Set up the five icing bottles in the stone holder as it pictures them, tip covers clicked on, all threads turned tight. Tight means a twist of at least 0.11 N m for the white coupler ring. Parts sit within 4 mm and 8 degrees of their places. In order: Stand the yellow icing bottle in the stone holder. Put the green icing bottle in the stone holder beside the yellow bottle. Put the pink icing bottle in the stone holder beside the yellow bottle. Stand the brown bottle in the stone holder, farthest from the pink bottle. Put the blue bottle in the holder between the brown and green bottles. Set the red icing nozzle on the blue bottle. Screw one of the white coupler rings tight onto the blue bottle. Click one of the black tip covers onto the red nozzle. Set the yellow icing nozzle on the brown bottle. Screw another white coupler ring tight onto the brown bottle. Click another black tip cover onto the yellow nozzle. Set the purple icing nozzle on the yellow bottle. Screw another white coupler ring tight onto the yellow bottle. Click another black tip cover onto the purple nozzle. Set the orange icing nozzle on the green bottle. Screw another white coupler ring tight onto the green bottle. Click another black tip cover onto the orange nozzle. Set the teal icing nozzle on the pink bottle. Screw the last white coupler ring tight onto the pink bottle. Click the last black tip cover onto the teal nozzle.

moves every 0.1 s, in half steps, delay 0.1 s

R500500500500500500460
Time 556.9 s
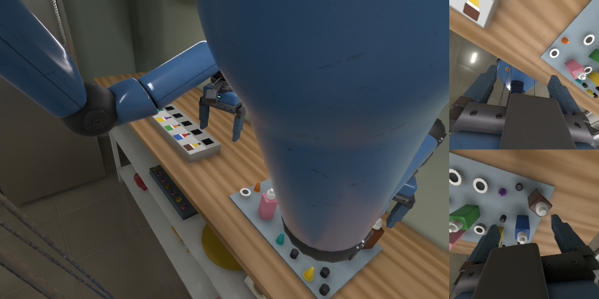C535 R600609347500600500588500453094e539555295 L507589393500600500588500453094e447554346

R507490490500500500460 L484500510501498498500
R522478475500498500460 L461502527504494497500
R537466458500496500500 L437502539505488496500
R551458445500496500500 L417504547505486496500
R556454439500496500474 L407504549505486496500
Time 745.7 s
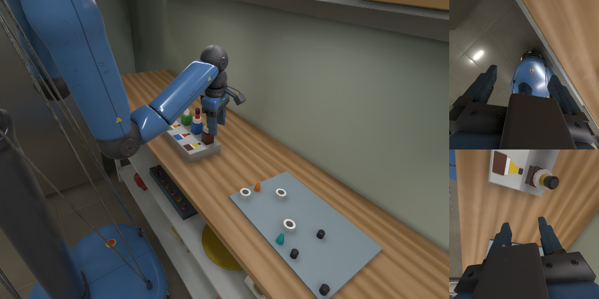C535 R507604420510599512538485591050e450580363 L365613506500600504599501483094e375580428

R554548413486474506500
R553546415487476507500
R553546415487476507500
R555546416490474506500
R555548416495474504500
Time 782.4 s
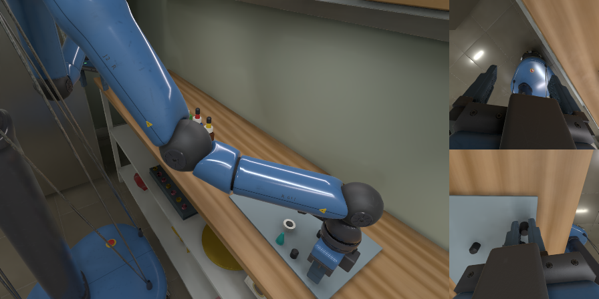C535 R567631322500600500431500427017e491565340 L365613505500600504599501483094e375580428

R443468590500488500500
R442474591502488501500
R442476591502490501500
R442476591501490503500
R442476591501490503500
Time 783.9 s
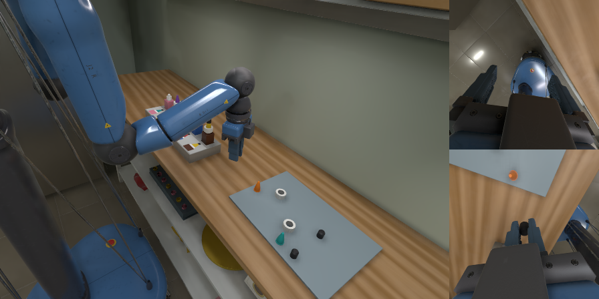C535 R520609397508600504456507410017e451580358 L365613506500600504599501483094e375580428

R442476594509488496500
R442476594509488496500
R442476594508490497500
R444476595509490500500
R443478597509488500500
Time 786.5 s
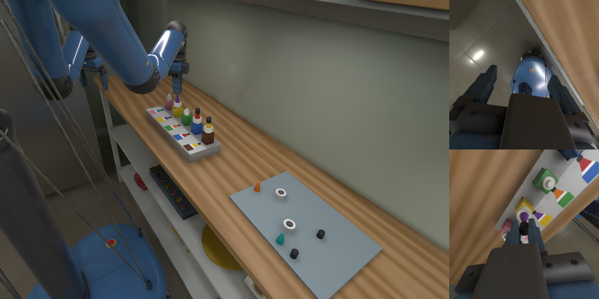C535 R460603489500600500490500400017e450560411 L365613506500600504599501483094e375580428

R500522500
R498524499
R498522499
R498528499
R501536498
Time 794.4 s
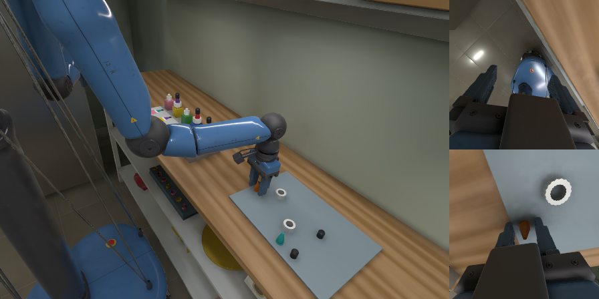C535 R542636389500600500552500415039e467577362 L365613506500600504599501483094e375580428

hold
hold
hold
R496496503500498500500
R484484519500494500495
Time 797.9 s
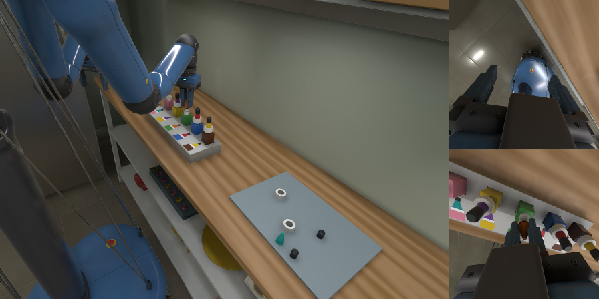C535 R472610473500600500595500468018e453568398 L365613506500600504599501483094e375580428

R501518498
R498514499
R498508499
R500504500
hold
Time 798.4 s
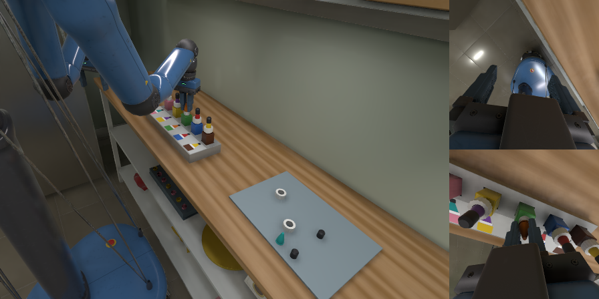C535 R472613473500600500595500468018e453569397 L365613506500600504599501483094e375580428

hold
R500500500500500500532
hold
hold
hold
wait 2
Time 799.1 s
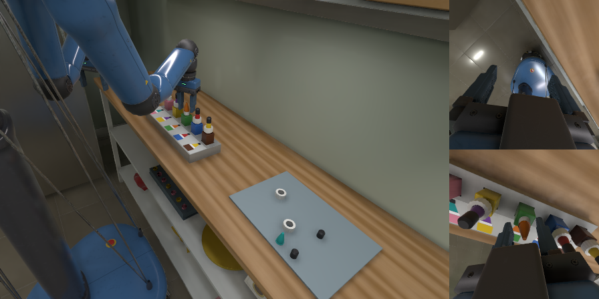C535 R473613473500600500595500468049e453569397 L365613506500600504599501483094e375580428

R500494500
R500470500503500499500
R502446496506498497500
R513442484511496497500
R525450468511494497500
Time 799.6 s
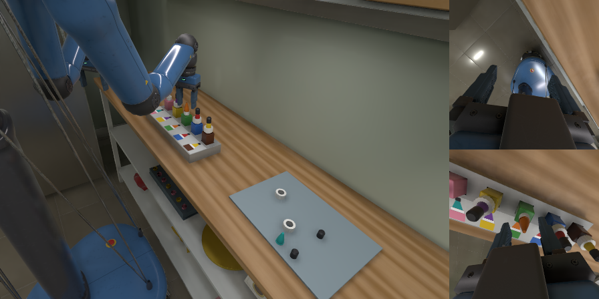C535 R473607473501600503595500469050e453569396 L365613506500600504599501483094e375580428

R544470446512490495500
R558488426510488494500
R565498417506488492500
R565500417505488491500
R564500416502488492500
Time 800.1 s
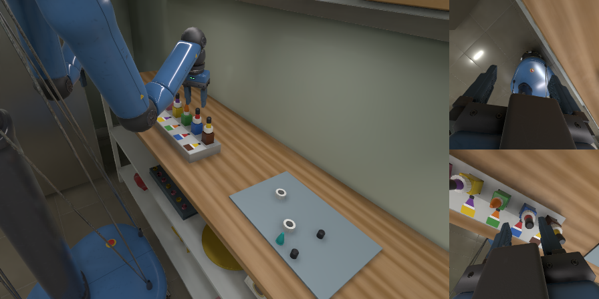C535 R485600457505599513597498478050e454575383 L365613506500600504599501483094e375580428

R564500416499488493500
R564504416497488492500
R564506416497488494500
R564510416494488495500
R564516416491488495500
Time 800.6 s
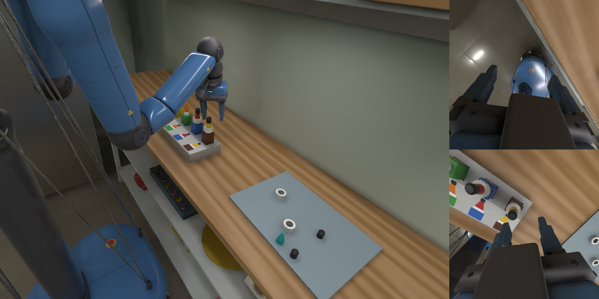C535 R503600434510598514599491489050e454579369 L365613506500600504599501483094e375580428

R562522415489488499500
R559528416487490503500
R559528416489488503500
R561528417490488506500
R561530417490488506500
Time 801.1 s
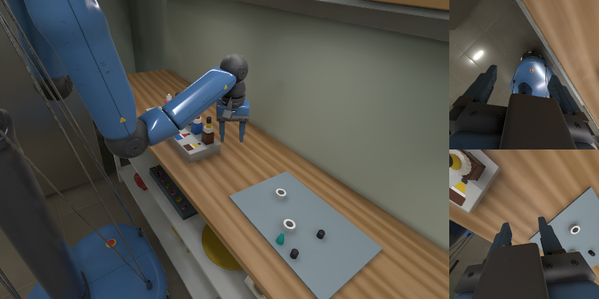C535 R520607410508599507600492502050e455579363 L365613506500600504599501483094e375580428

R559530416489488508500
R558528418492488507500
R560528418495488506500
R560528418498488504500
R562528419499488502500
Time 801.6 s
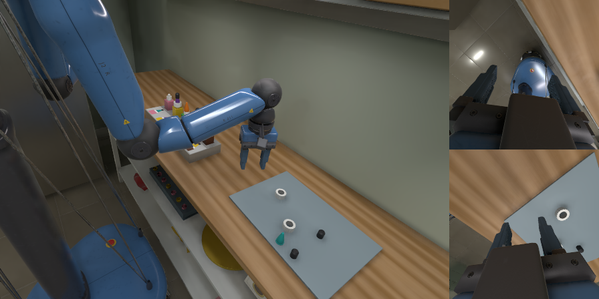C535 R536615387500600501599500514050e463578361 L365613506500600504599501483094e375580428

R562528419498488499500
R563528418498488499500
R562528419498488499500
R558526422499488497500
R549522435499490497500
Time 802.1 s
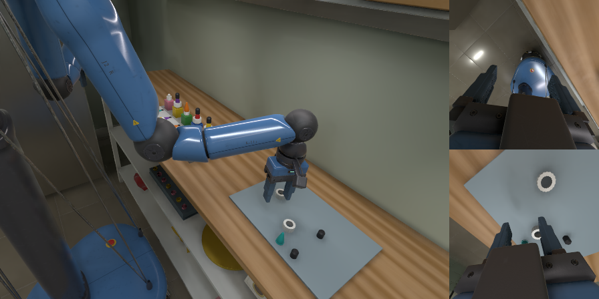C535 R553623365499600500597501526050e475574357 L365613506500600504599501483094e375580428

R535516453498492499500
R520508474
hold
hold
hold
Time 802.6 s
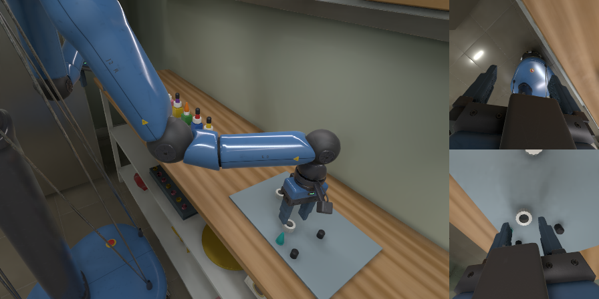C535 R561626354500600500595500531050e481572354 L365613505500600504599501483094e375580428

hold
R499516502
R499532502
R499538502
R500536500
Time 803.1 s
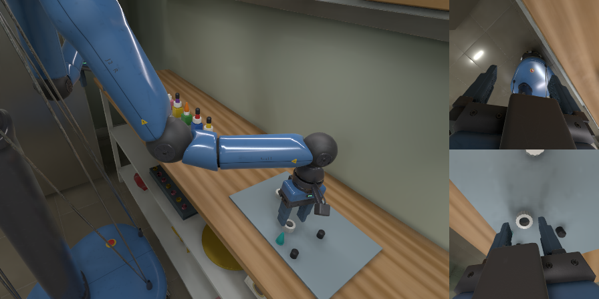C535 R561630354500600500595500531050e481572354 L365613506500600504599501483094e375580428

R500528500
R500518500
R500508500
hold
hold
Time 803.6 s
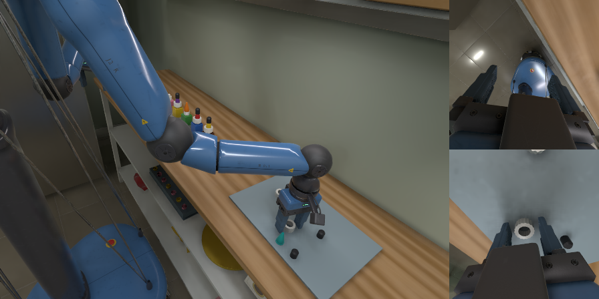C535 R561636354500600500595500531050e481572354 L365613506500600504599501483094e375580428

R500498500500500500479
hold
R500500500
hold
hold
R500500500500500500495
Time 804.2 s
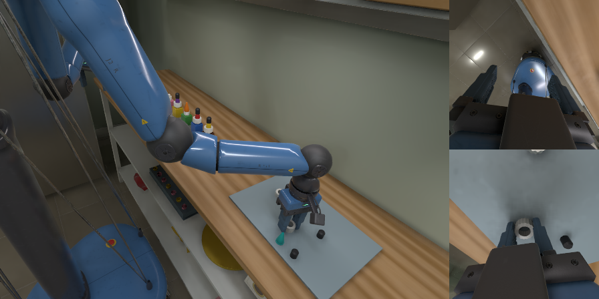C535 R561636354500600500595500531032e481572354 L365613506500600504599501483094e375580428

R490494511500494500500
R474482534500484500495
R458472555500474500500
R448466570500466500500
R442464578502462501500
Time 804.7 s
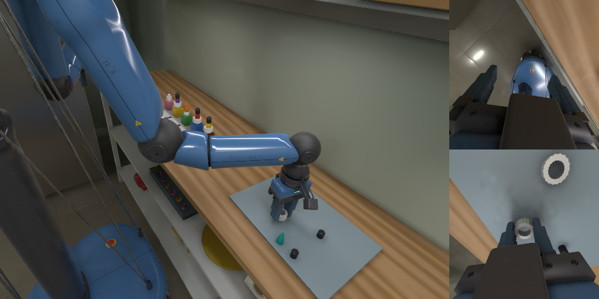C535 R554632363500600499589500545032e476574356 L365613505500600504599501483094e375580428

R441462580502462501500
R442462578502462501500
R442464578502464501500
R442464578499464502500
R441462580499462502500
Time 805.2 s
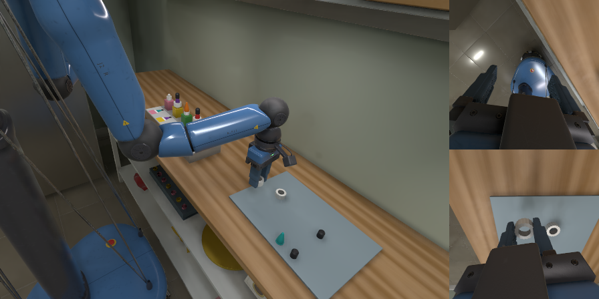C535 R538622385501600500568500574032e464578360 L365613506500600504599501483094e375580428

R443462581503462499500
R444464577505464496500
R445464575505464494500
R447464576506464492500
R446464578507464490500
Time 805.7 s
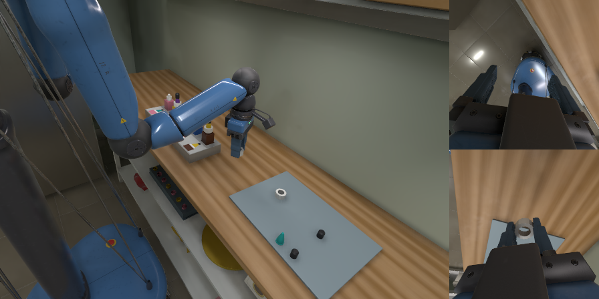C535 R522611406505600503538496593032e457579363 L365613506500600504599501483094e375580428

R446464578507464490500
R446464578509464491500
R446464578508464493500
R445470580505464494500
R442478582505464496500
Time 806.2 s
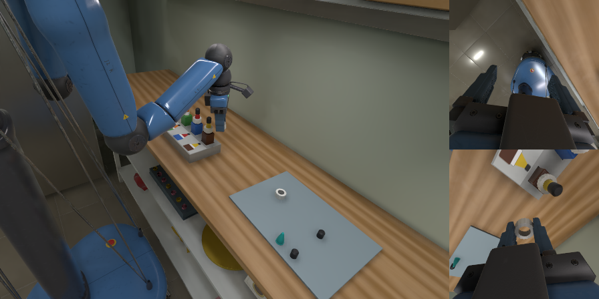C535 R507602428511599512503488599032e453579366 L365613506500600504599501483094e375580428

R439486583503462499500
R438494585500462500500
R437500582497464501500
R437500582495464502500
R437500582493464501500
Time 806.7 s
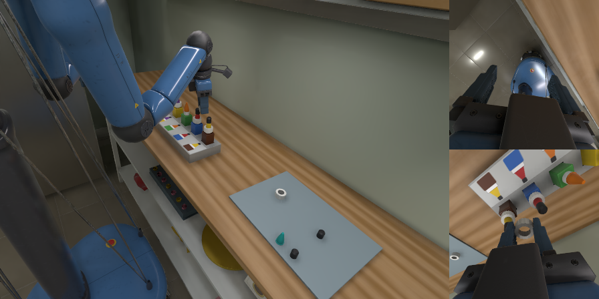C535 R490599451507599514468489594032e454577376 L365613506500600504599501483094e375580428

R438500581493464501500
R443504572489466503500
R451512560487470504500
R465516542487478504500
R478512525491488504500
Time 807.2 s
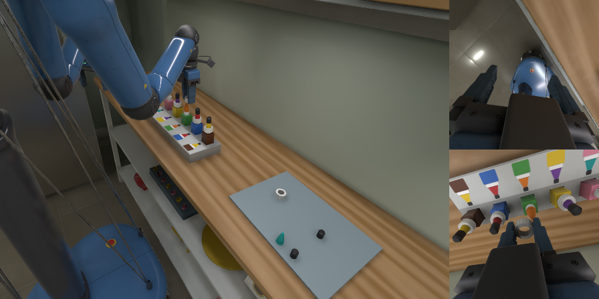C535 R474601470502600505441497580032e453571394 L365613506500600504599501483094e375580428

R489504512496494503500
hold
hold
hold
R500500500
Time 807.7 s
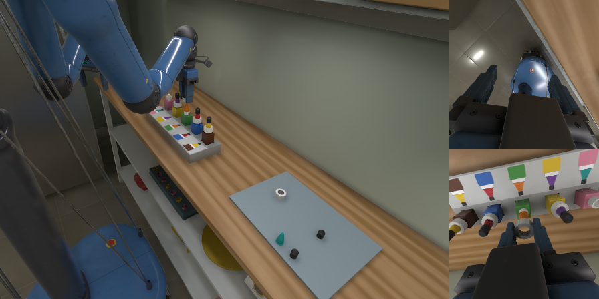C535 R472602473500600502437499578032e453568398 L365613505500600504599501483094e375580428

R500508500
R501522498497500501500
R501534498496500500500
R503542499
R500540500
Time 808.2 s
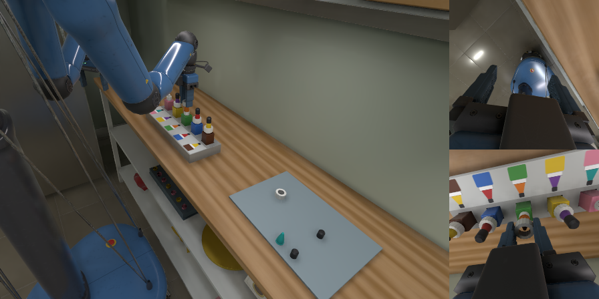C535 R472608473500600500437500578032e453568398 L365613506500600504599501483094e375580428

R500530500
R500518500
R501512498
R500508500500524500500
R500506500500568500500
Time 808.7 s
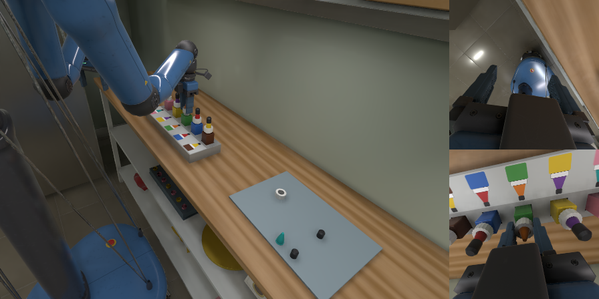C535 R472614473500600500439500579032e453569396 L365613506500600504599501483094e375580428

R500506500500600500500
R500506500500610500500
R501506498500610500500
R499506497500610500500
R499506497500610500500
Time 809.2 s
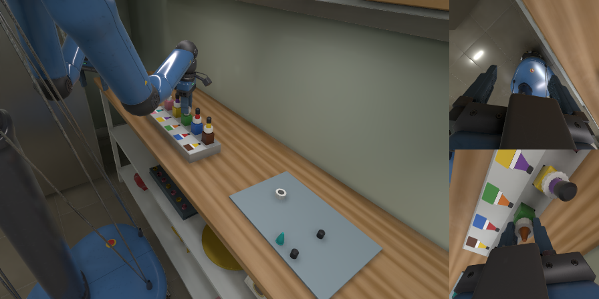C535 R472614473500600500528500596032e453569396 L365613506500600504599501483094e375580428

R499506497500610500500
R501506498499612502500
R501506498499612502500
R499506497500610500500
R499506497500610500500
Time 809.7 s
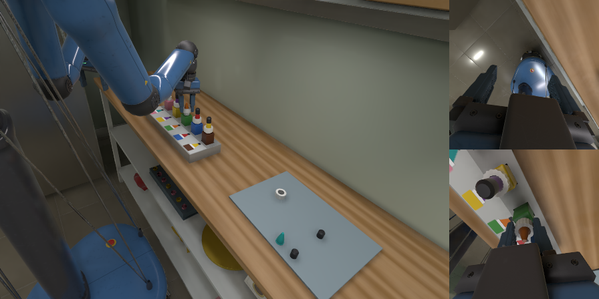C535 R473614473500600500597500524032e453569396 L365613506500600504599501483094e375580428

R499506497499610502500
R499506497499610502500
R499506497500610500500
R499506497500612500500
R498506499499612502500
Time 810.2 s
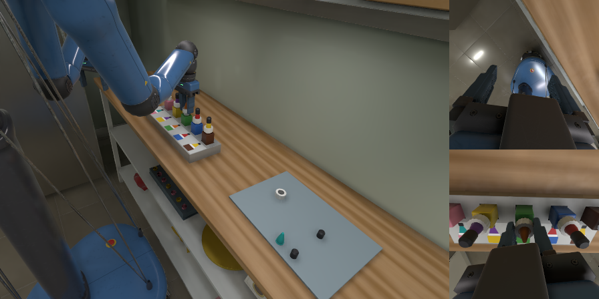C535 R473614473501600500570500428032e453569396 L365613506500600504599501483094e375580428

R498506499499610502500
R496506498500610500500
R496506498500610500500
R498506499499610502500
R498506499499610502500
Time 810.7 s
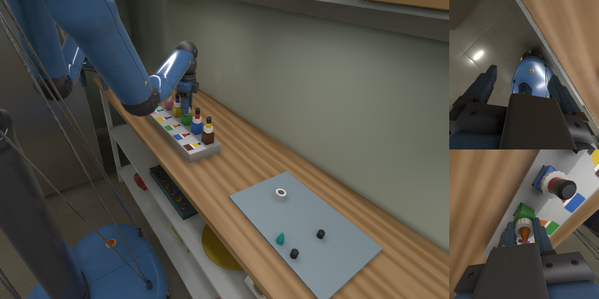C535 R473615473501600500474500404032e453569396 L365613505500600504599501483094e375580428

R498506499500610500500
R498506499500610500500
R498506499502610501500
R498506499502610501500
R498506499500586500500
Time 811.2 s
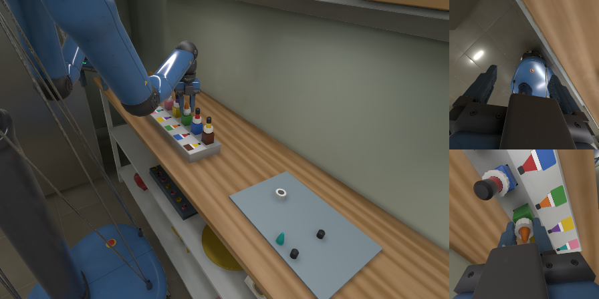C535 R473615473500600500403500474032e453569396 L365613505500600504599501483094e375580428

R498506499500542500500
hold
hold
R498506499499500502510
R498506499499500502508
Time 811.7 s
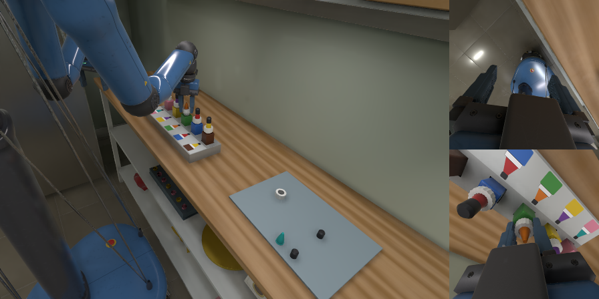C535 R473615473500600500400500502032e453569396 L365613505500600504599501483094e375580428

hold
hold
hold
hold
hold
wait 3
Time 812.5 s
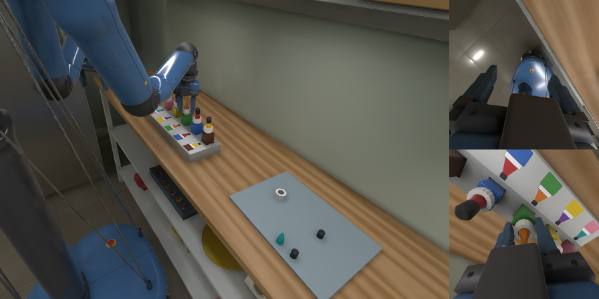C535 R472616472500600500400500502040e453569396 L365613506500600504599501483094e375580428

R500498500500494500500
R500498500500454500500
R500498500500412500500
R500500500500396500500
R500500500500392500500
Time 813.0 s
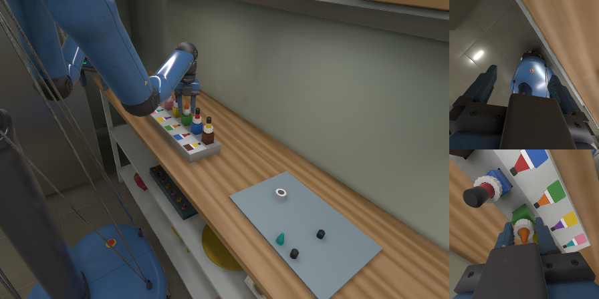C535 R472615472500600500405500468040e453569396 L365613506500600504599501483094e375580428

R500500500500390500500
R500498500500390500500
R500498500500390500500
R500498500500392500500
R500500500500392500500
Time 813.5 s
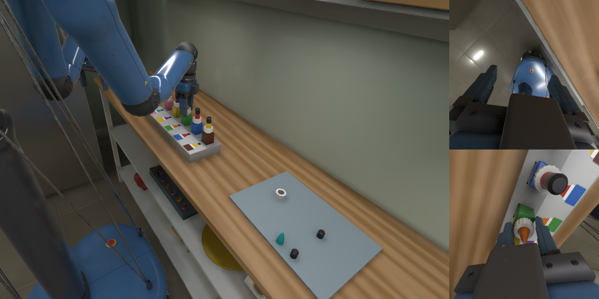C535 R472615473500600500479500402040e453569396 L365613506500600504599501483094e375580428

R500500500500390500500
R500500500500390500500
R500498500500392500500
R501498498500392500500
R501500498500390500500
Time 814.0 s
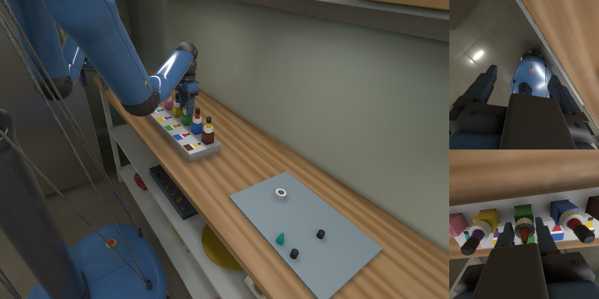C535 R472615473500600500574500432040e453569396 L365613506500600504599501483094e375580428

R500500500500390500500
R500500500500390500500
R500498500500390500500
R500498500500392500500
R502498501500392500500
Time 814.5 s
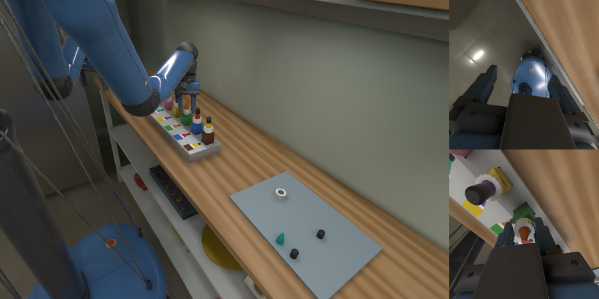C535 R473615473500600500595500530040e453569396 L365613506500600504599501483094e375580428

R500500500500390500500
R500500500500390500500
R500500500501392498500
R500498500501392498500
R498498499500398500500
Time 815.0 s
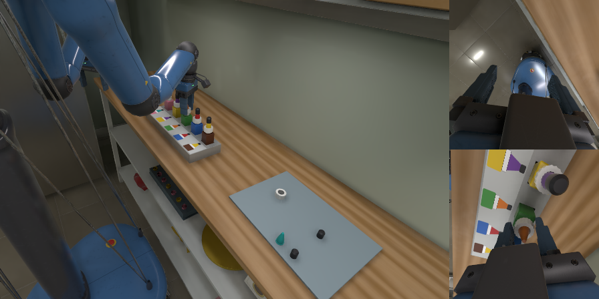C535 R473615473500600500522500597040e453569396 L365613506500600504599501483094e375580428

R500500500500436500500
R500500500500478500500
hold
hold
R500500500500502500488
hold
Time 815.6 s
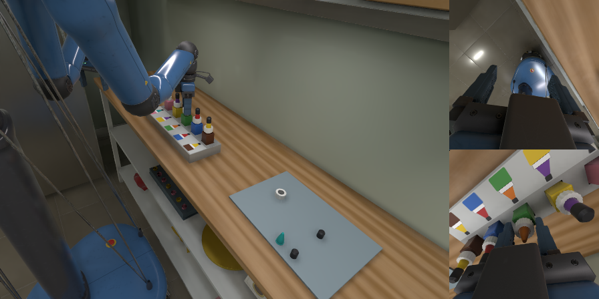C535 R473615473500600500473500596040e453569396 L365613506500600504599501483094e375580428

R500500500500500500500
hold
R500500500500508500500
R500500500500546500500
R500500500500586500493
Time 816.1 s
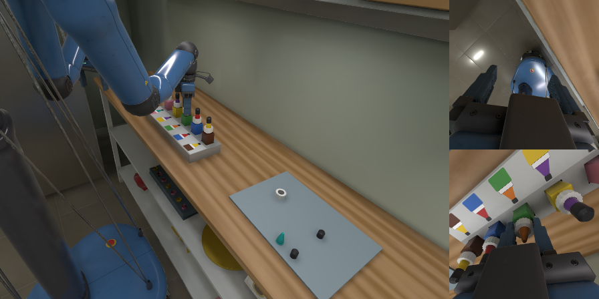C535 R473615473500600500476500597033e453569396 L365613506500600504599501483094e375580428

R500500500500606500504
R500500500500610500500
R500500500500610500500
R501500498500608500500
R501500498500608500500
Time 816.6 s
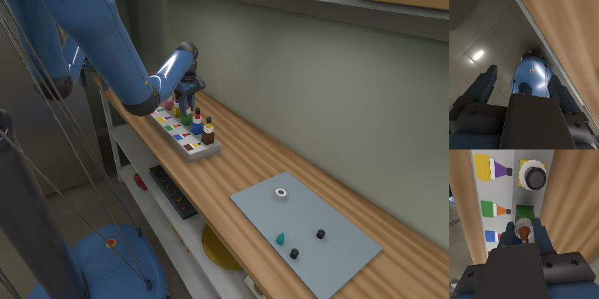C535 R473615473500600500565500576033e453569396 L365613506500600504599501483094e375580428

R500502500500610500500
R500502500500610500500
R500502500500608500500
R500502500500610500500
R500502500500610500500
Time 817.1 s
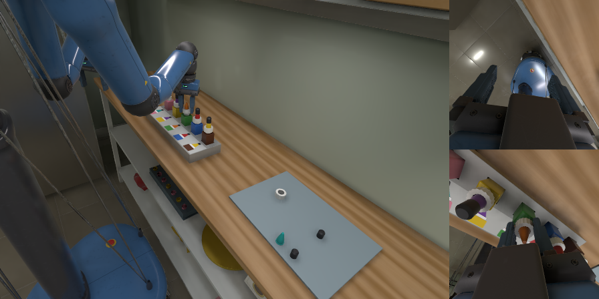C535 R473615473500600500599500483033e453569396 L365613506500600504599501483094e375580428

R501502498500608500500
R501502498500608500500
R501502498500610500500
R500502500500610500500
R500502500500610500500
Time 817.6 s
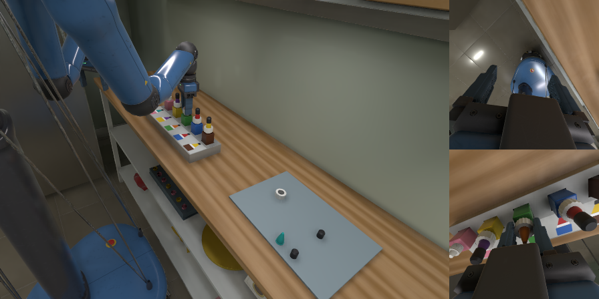C535 R473615473500600500535500406033e453569396 L365613506500600504599501483094e375580428

R501504498500610500500
R501504498500610500500
R501504498500608500500
R500504500500610500500
R501504498500610500500
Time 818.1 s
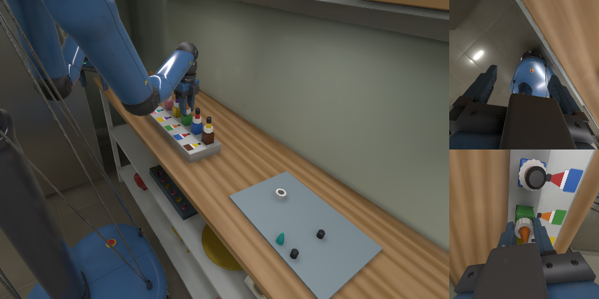C535 R473616473500600500436500423033e453569396 L365613506500600504599501483094e375580428

R501504498500608500500
R501504498500602500500
R500504500500564500500
hold
hold
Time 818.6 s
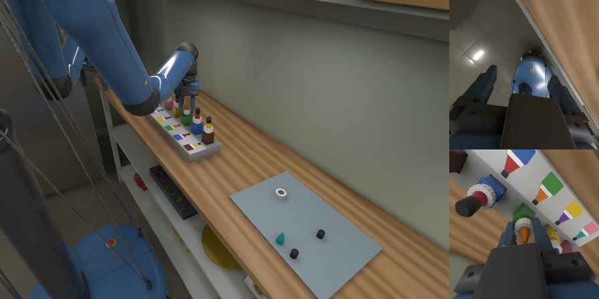C535 R473616473500600500400500502033e453569396 L365613506500600504599501483094e375580428

hold
R501504498500500500510
R501504498500500500508
hold
hold
hold
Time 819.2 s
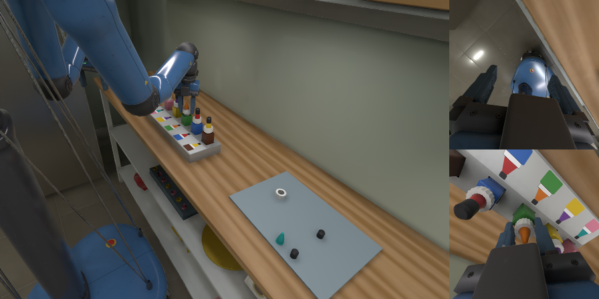C535 R473616473500600500400500503041e453569396 L365613506500600504599501483094e375580428

hold
R499498502500474500500
R497498501500430500500
R498498499501400498500
R501500498501392498500
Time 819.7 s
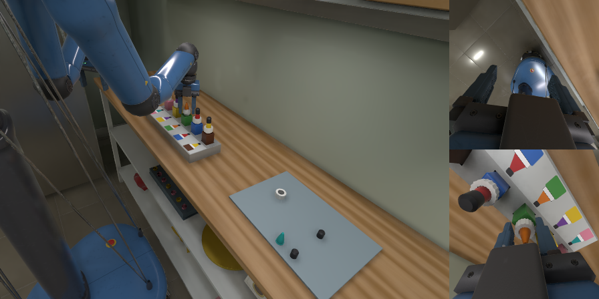C535 R473616473500600500402500478041e453569396 L365613506500600504599501483094e375580428

R500500500500392500500
R500498500500392500500
R500498500500390500500
R500500500500390500500
R500500500500392500500
